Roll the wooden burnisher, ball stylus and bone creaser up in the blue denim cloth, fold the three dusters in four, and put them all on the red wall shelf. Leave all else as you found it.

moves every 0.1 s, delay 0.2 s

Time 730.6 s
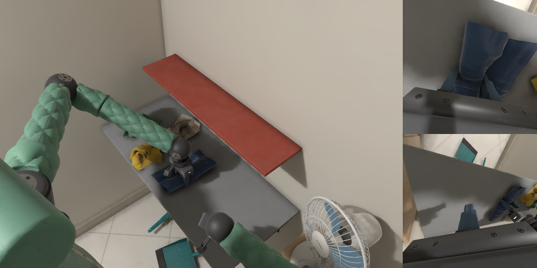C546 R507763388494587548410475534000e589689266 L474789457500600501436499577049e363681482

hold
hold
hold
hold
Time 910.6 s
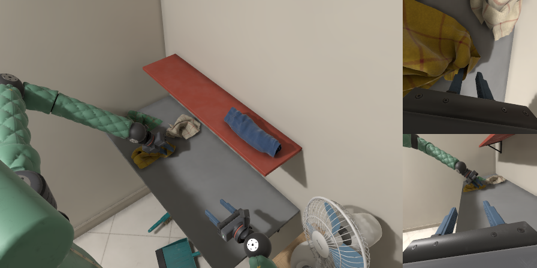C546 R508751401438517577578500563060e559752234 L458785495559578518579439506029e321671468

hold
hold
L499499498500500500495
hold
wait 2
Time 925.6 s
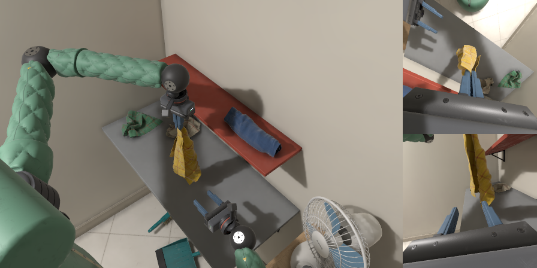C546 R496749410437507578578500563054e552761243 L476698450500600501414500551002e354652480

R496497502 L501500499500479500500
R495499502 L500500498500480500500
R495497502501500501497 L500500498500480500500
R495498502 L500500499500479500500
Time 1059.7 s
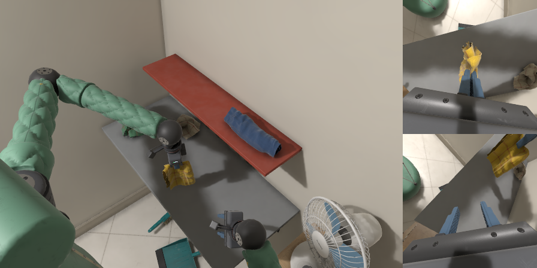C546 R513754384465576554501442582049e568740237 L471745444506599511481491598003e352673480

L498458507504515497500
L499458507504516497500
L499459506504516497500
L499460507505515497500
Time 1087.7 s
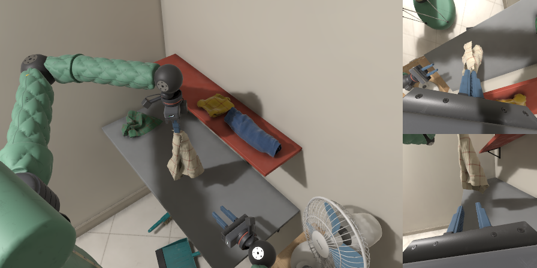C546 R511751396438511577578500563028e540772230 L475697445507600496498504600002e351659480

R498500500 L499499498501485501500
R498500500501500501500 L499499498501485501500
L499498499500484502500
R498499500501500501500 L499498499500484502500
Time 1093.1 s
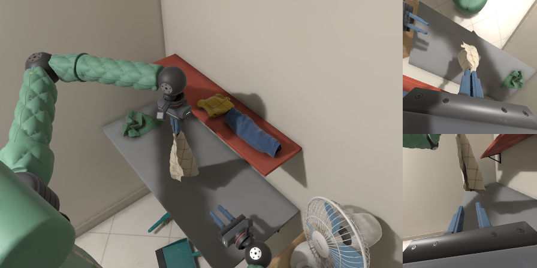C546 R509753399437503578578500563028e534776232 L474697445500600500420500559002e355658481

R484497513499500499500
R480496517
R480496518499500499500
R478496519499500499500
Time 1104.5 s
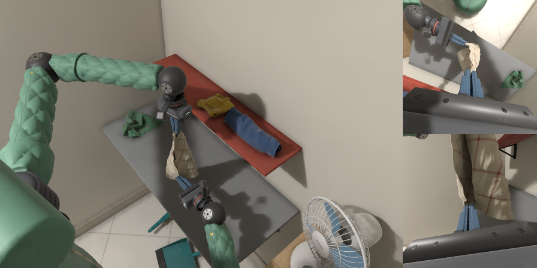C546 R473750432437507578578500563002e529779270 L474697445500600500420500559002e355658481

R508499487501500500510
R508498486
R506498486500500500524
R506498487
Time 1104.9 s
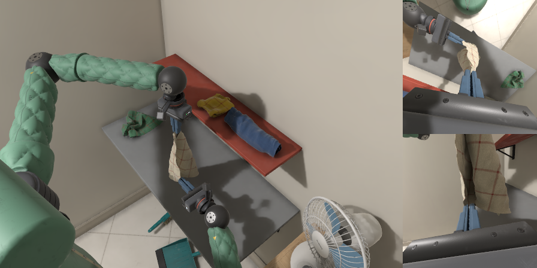C546 R476750429437507578578500563002e530779265 L474697445500600500420500559002e355658481

R505499489
R503499492 L500498499
R501499494
hold
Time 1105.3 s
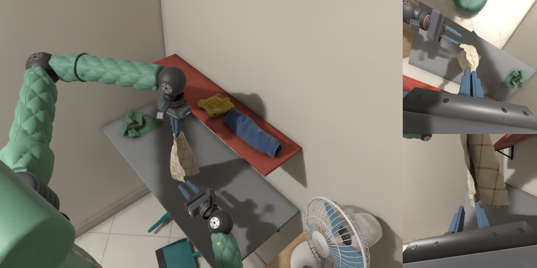C546 R479750424437507578578500563026e532779260 L474697445500600500420500559002e355658481

R500498498
hold
hold
hold
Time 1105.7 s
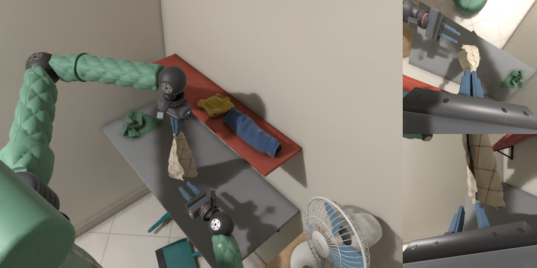C546 R479750423437507578578500563026e532779259 L474697445500600500420500559002e355658481

hold
hold
hold
hold
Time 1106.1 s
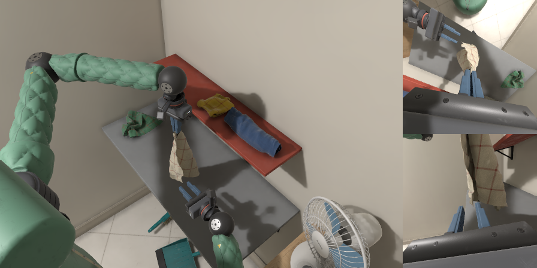C546 R480750423437507578578500563026e532779259 L474697445500600500420500559002e355658481

hold
hold
hold
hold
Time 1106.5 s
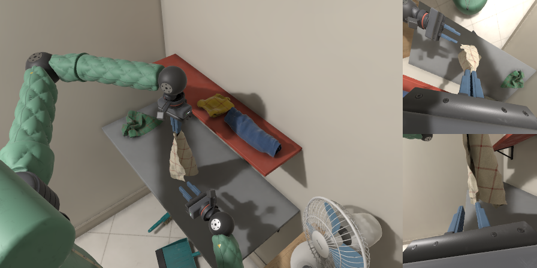C546 R480750423437507578578500563026e532779259 L474697445500600500420500559002e355658481

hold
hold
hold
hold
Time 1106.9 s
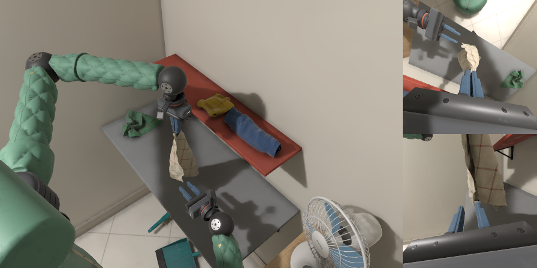C546 R480750423437507578578500563026e532779259 L474697445500600500420500559002e355658481

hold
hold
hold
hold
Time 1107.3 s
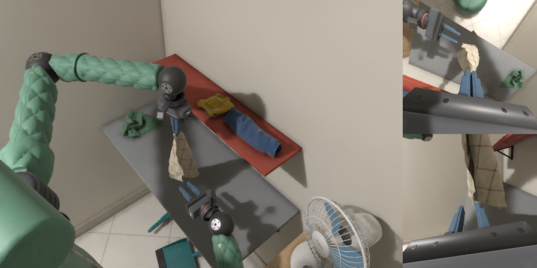C546 R480750423437507578578500563026e532779259 L474697445500600500420500559002e355658481

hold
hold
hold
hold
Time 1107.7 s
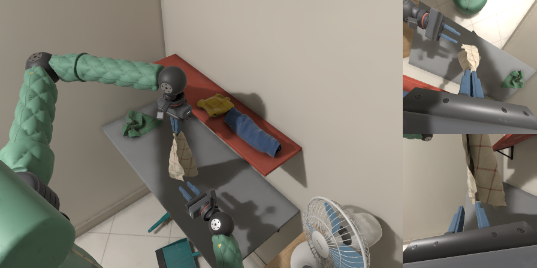C546 R480750423437507578578500563026e532779259 L474697445500600500420500559002e355658481

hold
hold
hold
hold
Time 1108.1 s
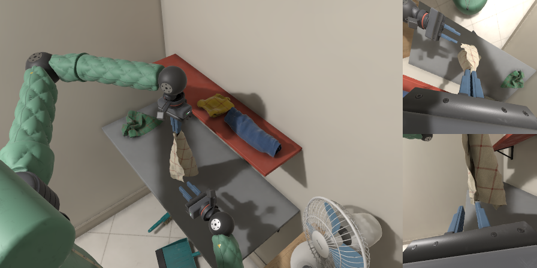C546 R480750423437507578578500563026e532779259 L474697445500600500420500559002e355658481

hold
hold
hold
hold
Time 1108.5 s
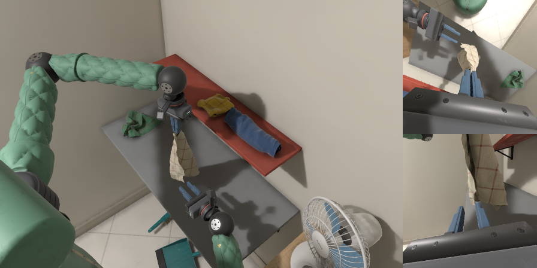C546 R480750423437507578578500563026e532779259 L474697445500600500420500559002e355658481

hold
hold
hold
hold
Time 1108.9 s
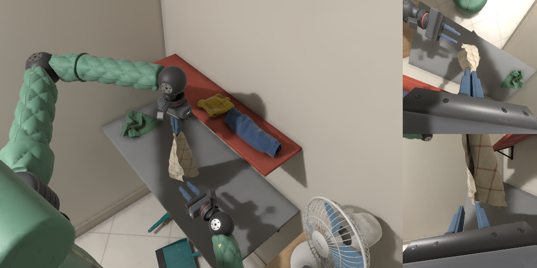C546 R480750423437507578578500563026e532779259 L474697445500600500420500559002e355658481

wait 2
R500499500
R500499501501498500497
R501500503500495500500
R502501505500492500500
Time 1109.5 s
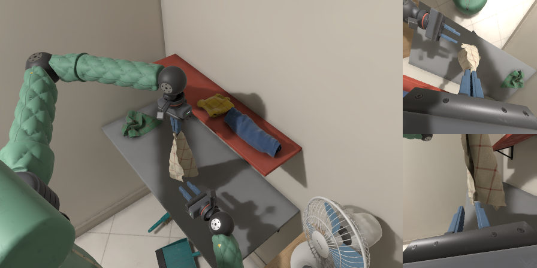C546 R480750423437507578578500563026e532779259 L474697445500600500420500559002e355658481

R503501507500491500500
R501501507501491500500
R499500506500493500500
R496500505500496500500
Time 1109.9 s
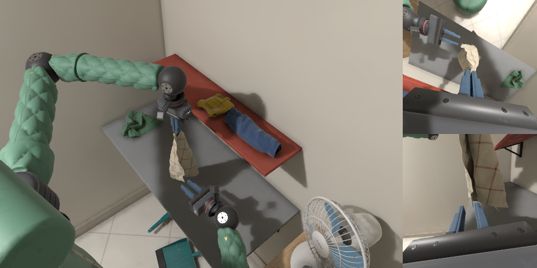C546 R481751426429507570570500571023e533778264 L474697445500600500420500559002e355658481

R494498506
R493499506
R493499505500500500500
R492499505
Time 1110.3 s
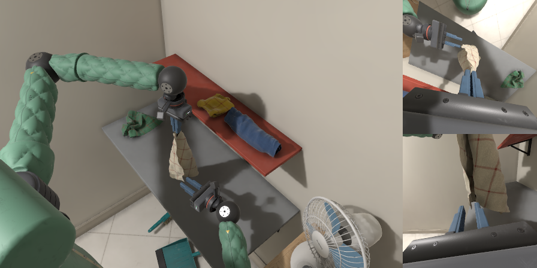C546 R479752429425507566566500575023e532777269 L474697445500600500420500559002e355658481

R492498505
R493498504
R496498502
R498499500
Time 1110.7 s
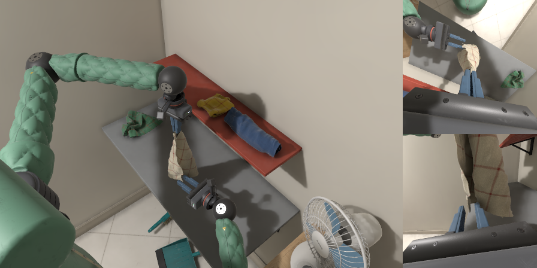C546 R476752431425507566566500575023e531778272 L474697445500600500420500559002e355658481

hold
R499498499500500500488
R500498499
hold
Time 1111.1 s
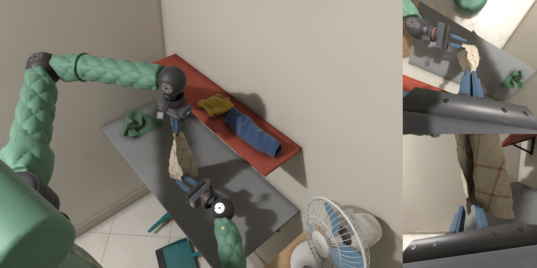C546 R475752432425507566566500575023e530778273 L474697445500600500420500559002e355658481

hold
R500498499500500500489
hold
hold
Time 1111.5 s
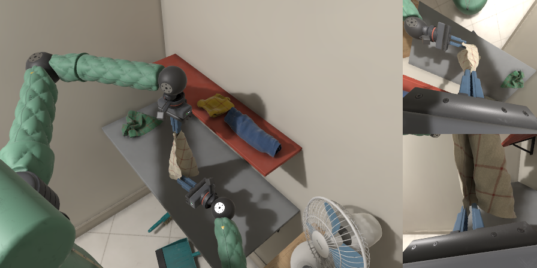C546 R475752432425507566566500575002e531778274 L474697445500600500420500559002e355658481

R499499498
hold
hold
hold
hold
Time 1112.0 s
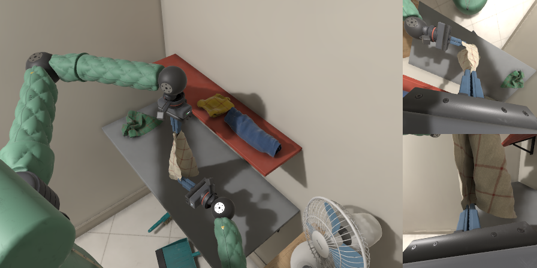C546 R475752432425507566566500575002e531778274 L474697445500600500420500559002e355658481

hold
R501498498
R502498497
R503497495
R505497494
R507497492
R507497491
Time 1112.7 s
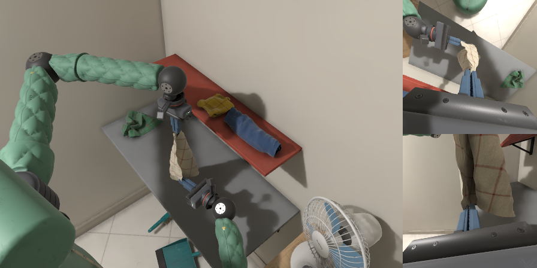C546 R476752431425507566566500575002e531777273 L474697445500600500420500559002e355658481

R507496491
R507496491
R507497492
R507498493
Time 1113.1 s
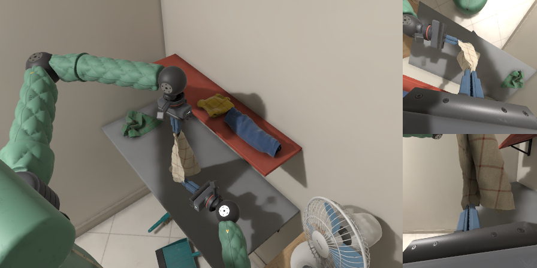C546 R479751428425507566566500575002e532777270 L474697445500600500420500559002e355658481

R505498495
R503498496
hold
hold
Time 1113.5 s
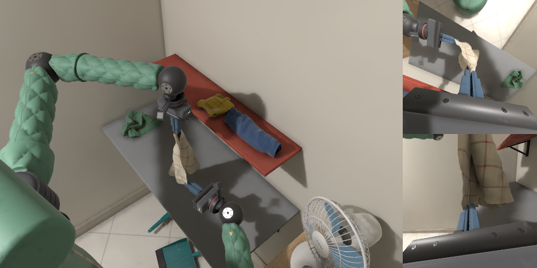C546 R482750426425507566566500575002e534776267 L474697445500600500420500559002e355658481

hold
hold
hold
hold
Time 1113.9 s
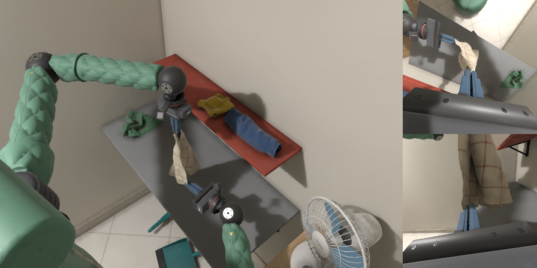C546 R482750426425507566566500575002e534776267 L474697445500600500420500559002e355658481

hold
hold
hold
R500496496499500498500 L497499499498497500500
R501493494497500496500 L495501499496494500500
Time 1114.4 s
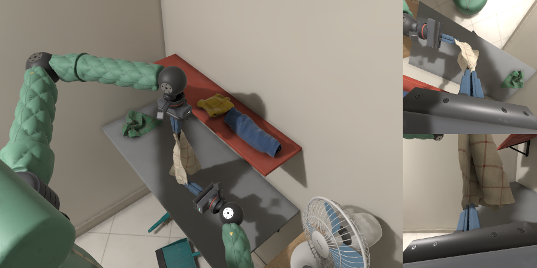C546 R482750426425507566566500575002e534776267 L474697445500600500420500559002e355658481

R502492492495501495500 L494502500495492500500
R502492491494501494500 L494502500495492500500
R502491491494501494500 L494503500495491500500
R503490491493501494500 L493503500495491500500
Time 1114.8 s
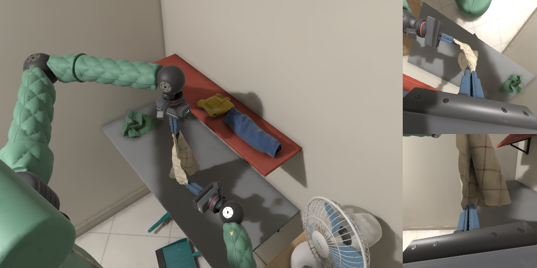C546 R482749424426513566567500575002e539773266 L473698445500600495416503553002e352659480

R502491491493501494500 L493504500494490500500
R502490491493501493500 L492504501494490500500
R502490491492501492500 L492504500494490500500
R503489490492501492500 L492503500493489500500
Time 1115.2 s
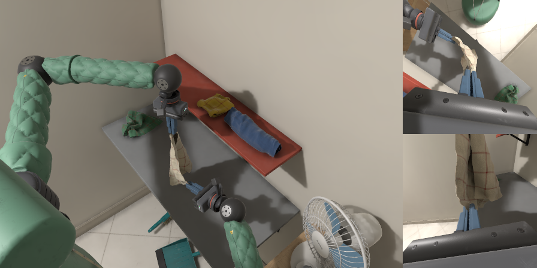C546 R484745421429526565568501573002e548765266 L470700446502599487409507541002e347661479

R502488490492502492500 L493504500493488500500
R502489490492502492500 L493504500493488500500
R502488490491501492500 L492505500493488500500
R503488490491501492500 L491505500493487499500
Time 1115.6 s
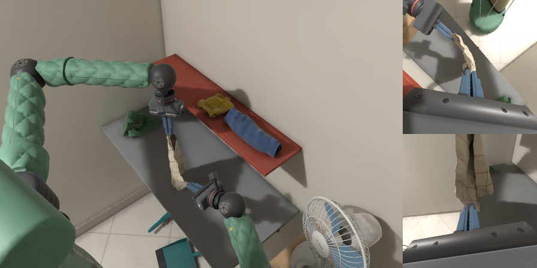C546 R485742418434541563570502572002e557756268 L467703446505597478404510526002e341662477

R502488489491501492500 L491505500492487499500
R502488489491502491500 L492504500492487500500
R502487490491502491500 L492505499492487500500
R502486491491502491500 L493506498492487500500
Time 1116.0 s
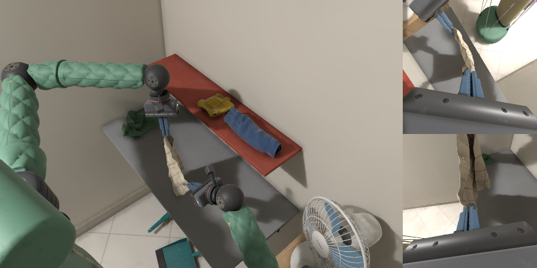C546 R486737414441556558571502570002e564746271 L463705447510595469401513507002e333664474

R501487491491501491500 L493506498493487500500
R501487491491501492500 L493506498493487500500
R501487492491502492500 L493506498493488500500
R501486492491502492500 L493506498492488499500
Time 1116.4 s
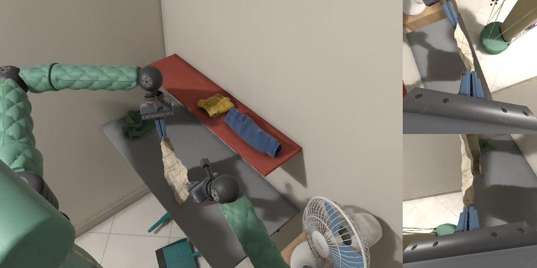C546 R487733411451570552573501568002e570735277 L461708447517591461402512487002e326666471

R500487493491501492500 L494506497493488499500
R500487493491501492500 L494506497493488500500
R500488494492502493500 L495506497494489500500
R500488494493502493500 L496506497494489500500
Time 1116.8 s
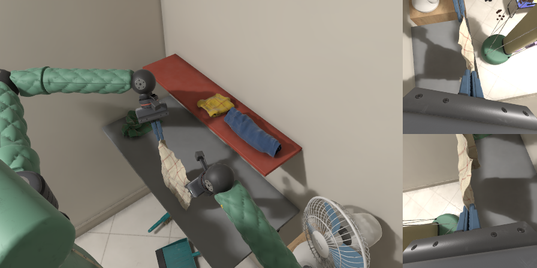C546 R487728408460581543575501566002e574724285 L458712447525586455406511468002e318666466

R500488494493501493500 L496506497494490500500
R500489494493501493500 L495505497494491500500
R499489495494501494500 L496504497495491500500
R499490495494501495500 L496504496495491500500
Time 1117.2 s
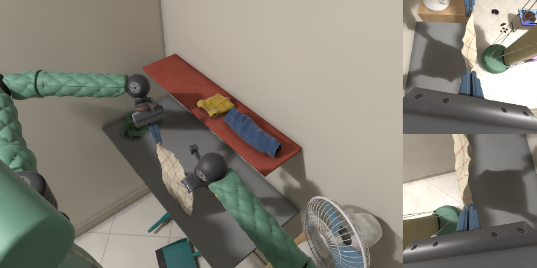C546 R487723406470589534576501564002e576715292 L456715446532582452412507453002e313667463

R500491495495501495500 L496504497495492500500
R500491495495501495500 L497503497496493499500
L498501498498496500500
hold
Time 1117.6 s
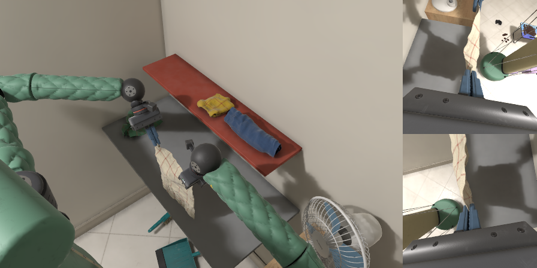C546 R487720404478594527577500563002e576707298 L454717446538578450418503442002e308667460

hold
hold
hold
hold
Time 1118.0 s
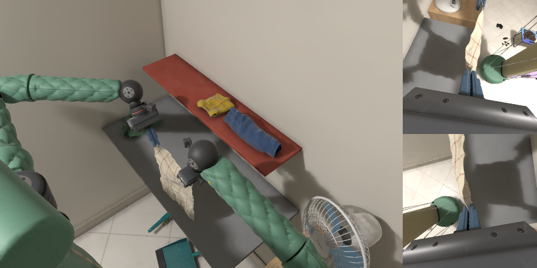C546 R487718404481595524577499563002e576705300 L454718445540577450420502439002e307667459

hold
hold
hold
hold
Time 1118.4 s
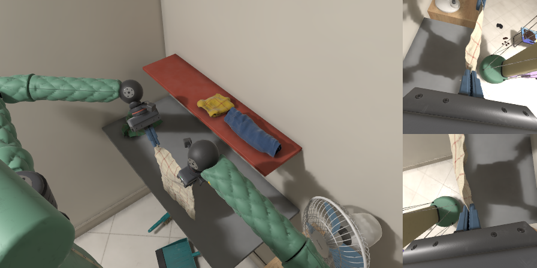C546 R487718404481595524577499563002e576705300 L454718446540577450420502439002e307667459

hold
hold
hold
hold
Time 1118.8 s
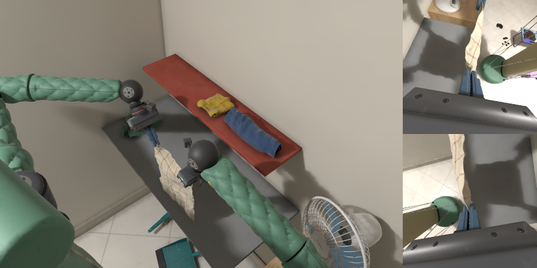C546 R487718404481595524577499563002e576705300 L454718446540577450420502439002e307667459

hold
hold
hold
hold
